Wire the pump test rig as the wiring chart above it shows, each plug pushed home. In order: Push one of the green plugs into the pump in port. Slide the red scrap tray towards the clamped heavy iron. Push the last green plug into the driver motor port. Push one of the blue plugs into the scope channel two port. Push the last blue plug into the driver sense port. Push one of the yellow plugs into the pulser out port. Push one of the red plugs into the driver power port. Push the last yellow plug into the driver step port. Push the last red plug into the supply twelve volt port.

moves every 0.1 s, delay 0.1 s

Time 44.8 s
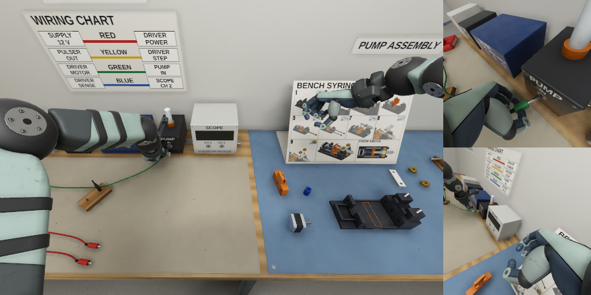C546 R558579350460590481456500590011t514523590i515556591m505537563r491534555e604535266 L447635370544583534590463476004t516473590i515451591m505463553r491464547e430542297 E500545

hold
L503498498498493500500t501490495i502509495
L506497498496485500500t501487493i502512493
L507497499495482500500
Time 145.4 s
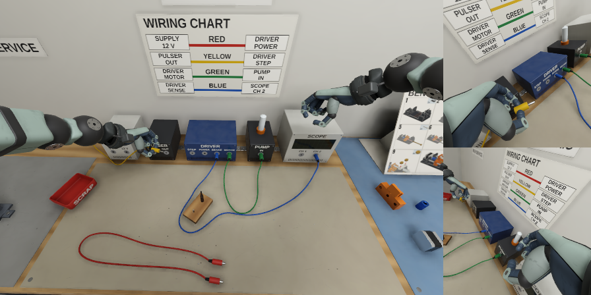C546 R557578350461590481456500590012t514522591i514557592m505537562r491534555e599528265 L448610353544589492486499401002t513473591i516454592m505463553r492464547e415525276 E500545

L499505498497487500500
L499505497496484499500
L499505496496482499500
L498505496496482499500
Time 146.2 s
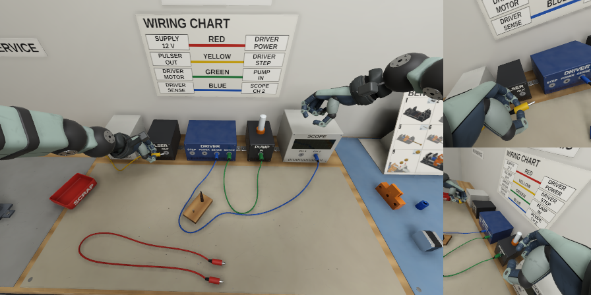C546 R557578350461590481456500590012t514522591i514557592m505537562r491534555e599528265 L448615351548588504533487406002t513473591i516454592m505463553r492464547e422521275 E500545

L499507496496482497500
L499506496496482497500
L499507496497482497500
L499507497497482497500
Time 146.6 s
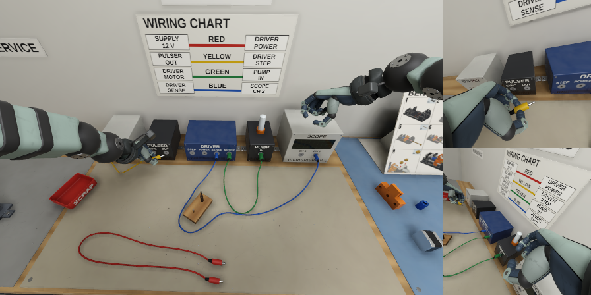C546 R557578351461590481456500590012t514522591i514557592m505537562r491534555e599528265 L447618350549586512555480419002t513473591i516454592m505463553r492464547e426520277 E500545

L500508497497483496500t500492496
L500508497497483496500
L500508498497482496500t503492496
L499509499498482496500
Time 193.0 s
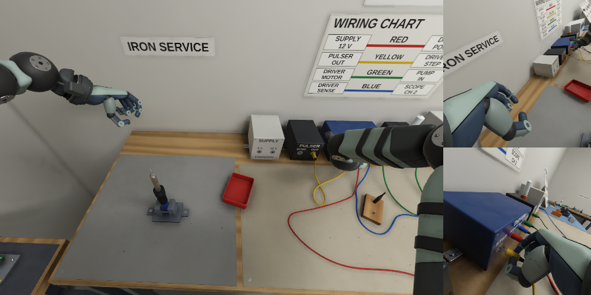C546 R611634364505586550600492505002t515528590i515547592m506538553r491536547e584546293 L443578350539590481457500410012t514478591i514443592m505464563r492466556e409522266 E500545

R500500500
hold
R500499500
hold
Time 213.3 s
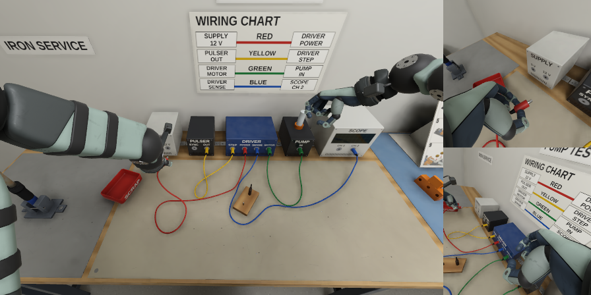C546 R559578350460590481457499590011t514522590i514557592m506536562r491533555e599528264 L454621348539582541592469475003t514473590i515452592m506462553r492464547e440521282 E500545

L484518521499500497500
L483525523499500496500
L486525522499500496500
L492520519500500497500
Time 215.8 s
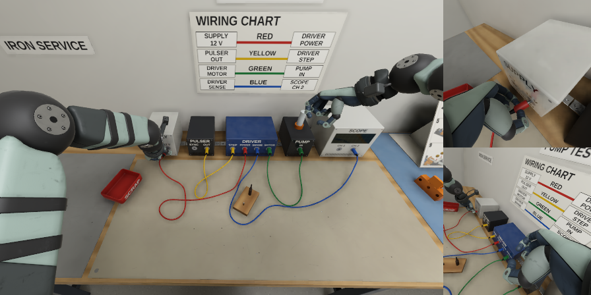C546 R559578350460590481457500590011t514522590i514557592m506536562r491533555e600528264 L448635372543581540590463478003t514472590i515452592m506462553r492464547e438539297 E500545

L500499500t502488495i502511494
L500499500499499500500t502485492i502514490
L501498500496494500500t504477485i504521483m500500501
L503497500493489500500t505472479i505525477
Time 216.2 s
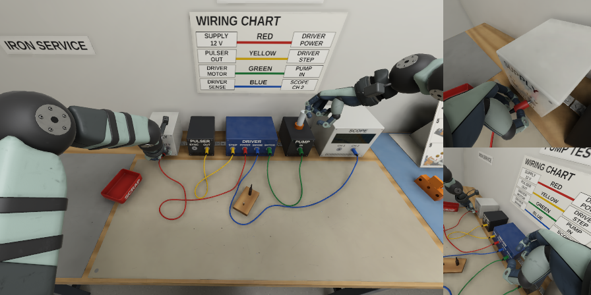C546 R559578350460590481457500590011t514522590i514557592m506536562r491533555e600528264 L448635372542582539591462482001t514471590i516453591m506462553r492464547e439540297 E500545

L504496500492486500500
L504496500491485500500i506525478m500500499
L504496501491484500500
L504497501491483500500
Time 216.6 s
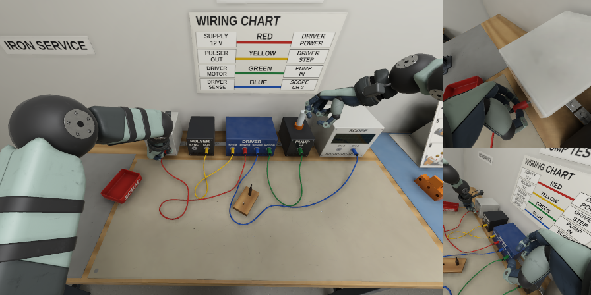C546 R559578350460590481457500590011t514522590i514557592m506536562r491533555e600528264 L449634372533587536592462507000t512470590i516452591m506462553r492464547e446543299 E500545

L503497503493487500500
L502498505496492500500
L500498507498495500500
L500498508499495500500
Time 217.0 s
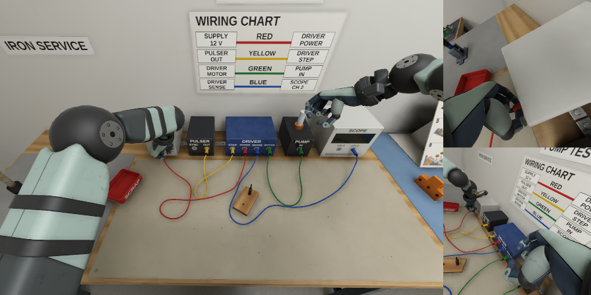C546 R559578350460590482457499590011t514522590i514557592m506536562r491533555e599528264 L450633373528590534590463523000t511469589i516452591m506462553r492464547e452549302 E500545

L500498510500495500500
L501498511500496500500
L501497510500497500500t509474479i507527477
hold
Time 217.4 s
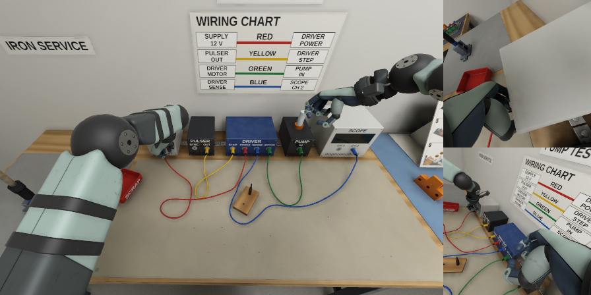C546 R559578350460590482457499590011t514522590i514557592m506536562r491533555e599528265 L450634375526591534588464530000t508468588i515451591m506462553r492464547e455553303 E500545

hold
L501497504501502500500
L500497502502503500500
L500497501502504500500
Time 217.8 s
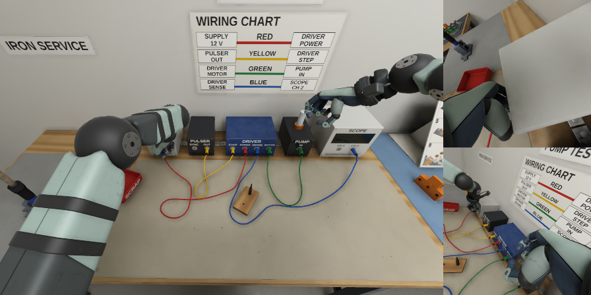C546 R559578350460590481457499590011t514522590i514557592m506536562r491533555e600528265 L450634375526590534588463529000t508467588i515451591m506462553r492464547e455553303 E500545

L500497501
L501497501501502500500
hold
hold
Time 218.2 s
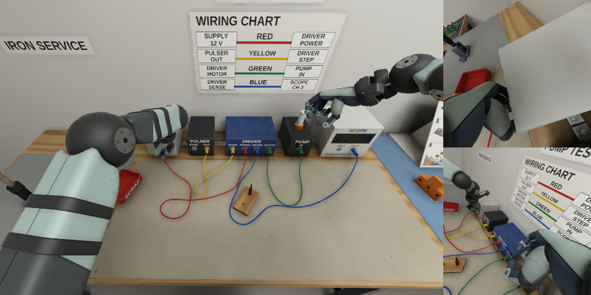C546 R559578350460590481457500590011t514522590i514557592m506536562r491533555e600528264 L450634374527590534589463527000t508468589i515451592m506462553r492464547e454551302 E500545

Lt511475481i507527477
Lt509482488i505521485m500500502r500500501
Lt507496498i501506495m500500505r500502505
Lt505508502i499494500m500501509r500502507
Lt505510502i499492500m500501507r500500506
Lt504510502i499493500r500500504
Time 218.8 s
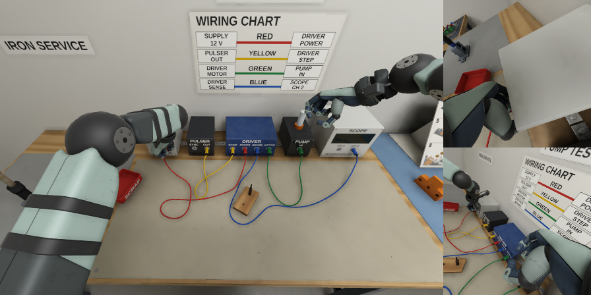C546 R559578350460590481457500590011t514522590i514557592m506536562r491533555e599528264 L450633375527590535589463526007t513474590i515446592m506463560r492466554e454551302 E500545

Lt502505501m500500502
Li500499500
L498499498t502501500i500501500m499500501
L497494496
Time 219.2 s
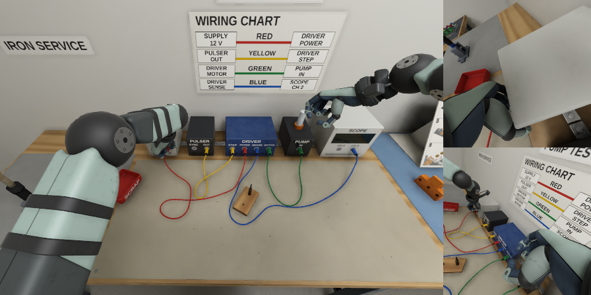C546 R559578349460590481457499590011t514522590i514557592m506536562r491533555e599528264 L450633375527590534589463526013t514478591i514442592m505464562r492466555e454551302 E500545

L496489494i500501500
L496485490500503500500i500501500
L496484488500507501500t500499500
L496484487500512502500t499499500
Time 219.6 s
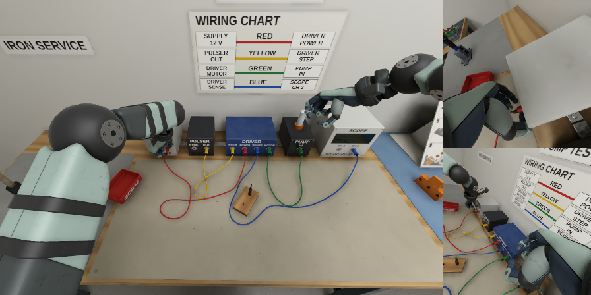C546 R559578349460590481457500590011t514522590i514557592m506536562r491533555e599528264 L449628372528590533591464522013t516479591i514443592m505464562r492466555e451544299 E500545

L497485488501516503500
L498485489501518503500
L498485489501519503500
L497485490502519503500
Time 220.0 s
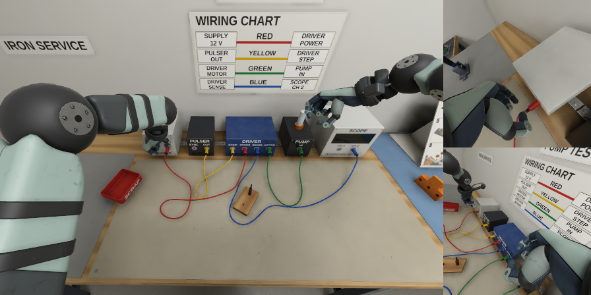C546 R559578349460590481457500590011t514522590i514557592m506536562r491533555e599528264 L448621367532591527595468498012t515478591i514443592m505464562r492466555e447534294 E500545

L496485491502518503500
L497485492502518503500
L497485492502519503500
L497484492503519503500
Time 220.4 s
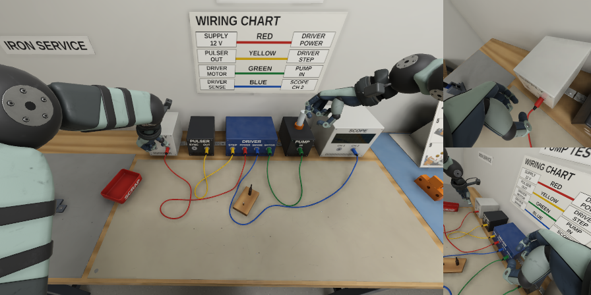C546 R559578350460590481457500590011t514522590i514557592m506536562r491533555e599528264 L447615364534592521592472471012t515478591i514443592m505464562r492466555e443526288 E500545

L496484492503518502500
L496484493503518502500
L497485493503519502500
L497485493503519502500
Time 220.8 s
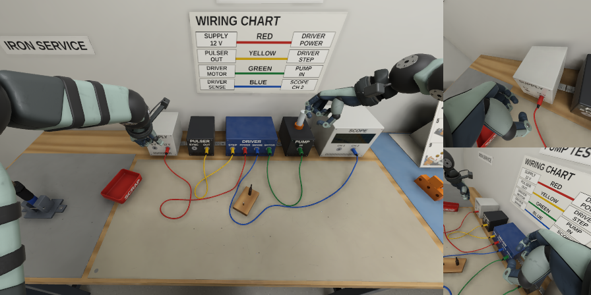C546 R559578350460590481457500590011t514522590i514557592m506536562r491533555e600528264 L446609361536592515581477446012t515478591i514443592m505464562r492466555e438520281 E500545

L497485493503518501500
L496484494503518501500
L496485494503518501500
L497485494504519501500
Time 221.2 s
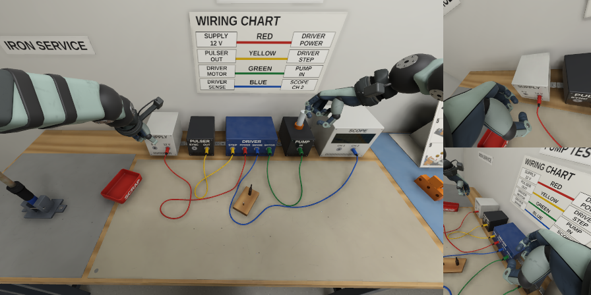C546 R559578350460590481457500590011t514522590i514557592m506536562r491533555e600528264 L445603359538592509564481426012t515478591i514443592m505464562r492466555e431517275 E500545

L497485494504519500500
L497485494503519500500
L497485494503518500500
L497485494504518500500
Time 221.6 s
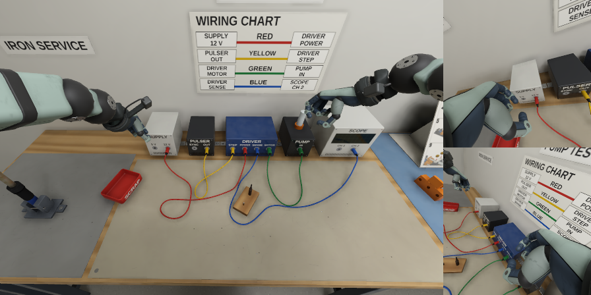C546 R559578350460590481457500590011t514522590i514557592m506536562r491533555e600528264 L445597356539592503541485410012t515478591i514443592m505464562r492466555e424516269 E500545

L497485494504519499500
L496485494503519499500
L497485495503519499500
L497486495503518499500
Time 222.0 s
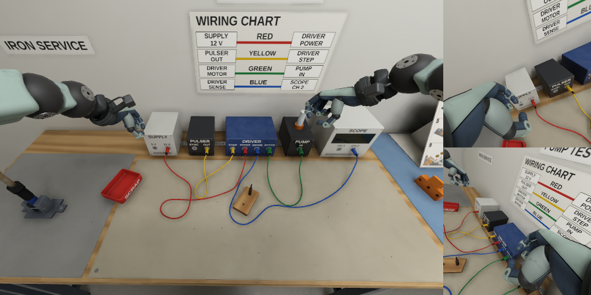C546 R559578350460590481457500590011t514522590i514557592m506536562r491533555e600528264 L444591354540591497515490402012t515478591i514443592m505464562r492466555e417516265 E500545

L498486495503518499500
L498486495503519499500
L498486495503519498500
L498487495503518498500
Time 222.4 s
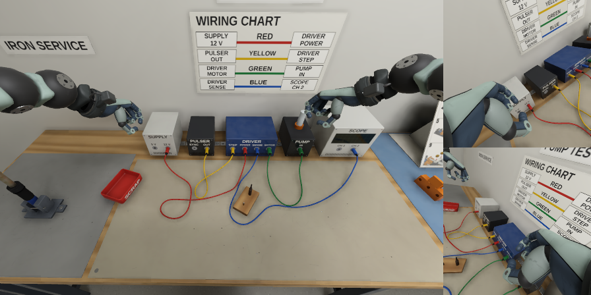C546 R559578350460590481457500590011t514522590i514557592m506536562r491533555e600528264 L443585352540591490488494401012t515478591i514443592m505464562r492466555e411519263 E500545

L497487495503518498500
L497488496502518498500
L498488496502516498500
L499490496501512498500
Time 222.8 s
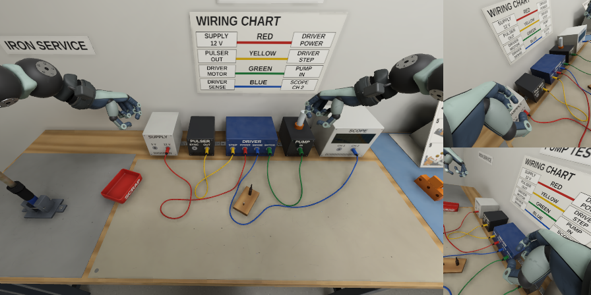C546 R559578350460590481457500590011t514522590i514557592m506536562r491533555e600528264 L442580351539590483463498407012t515478591i514443592m505464562r492466555e408522265 E500545

L499492496501509498500
L500495497
hold
L500499499
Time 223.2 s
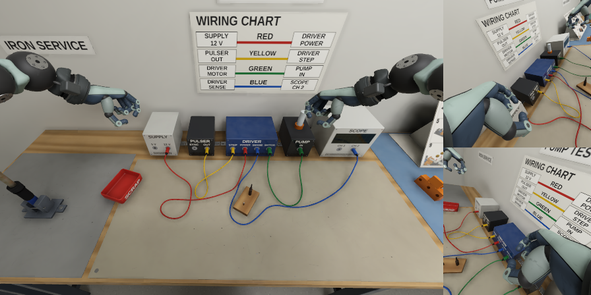C546 R559578350460590481457500590011t514522590i514557592m506536562r491533555e600528264 L442578350540590480456500410012t515478591i514443592m505464562r492466555e406523265 E500545

hold
hold
hold
hold
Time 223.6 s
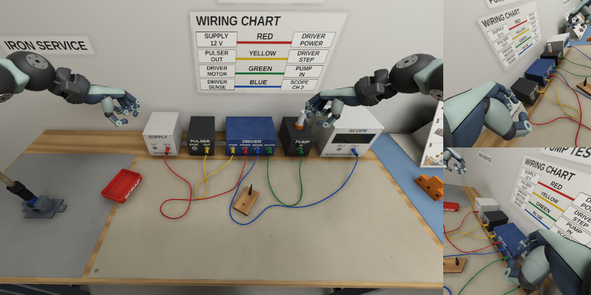C546 R559578350460590481457500590011t514522590i514557592m506536562r491533555e600528264 L442578350540590480456500410012t515478591i514443592m505464562r492466555e406523265 E500545

hold
hold
hold
hold
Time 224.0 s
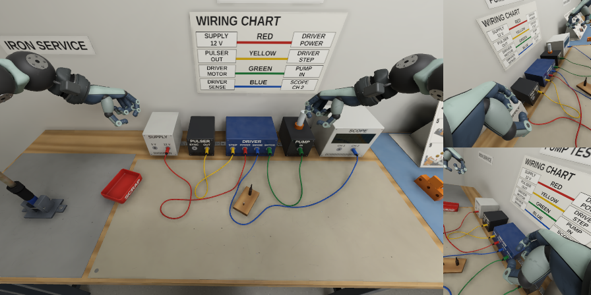C546 R559578350460590481457500590011t514522590i514557592m506536562r491533555e600528264 L442578350540590480456500410012t515478591i514443592m505464562r492466555e406523265 E500545

done
